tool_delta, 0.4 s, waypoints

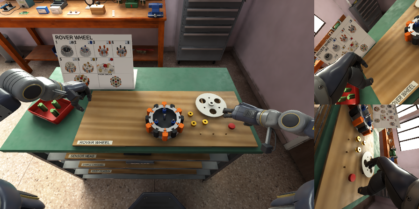R 356 555 347, 24 88 40, -85 -1 53, 73, tips 15 4 125, 24 92 126, 6 94 125, -10 40 66, -21 39 59. L -294 465 367, 0 100 0, -27 0 -96, 23, tips 15 -20 125, 15 -73 126, 7 -44 74, -10 -40 66, -21 -39 60. Base. Head 0 52. Camera 638, 0 79 61, 100 0 0

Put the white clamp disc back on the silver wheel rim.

R492506495496531489470t500514500i500486500m500481500r500500500l500500500 L500500500500500500499t500500500i500500500m500501500r500500500l501500500 B500500500 E500500
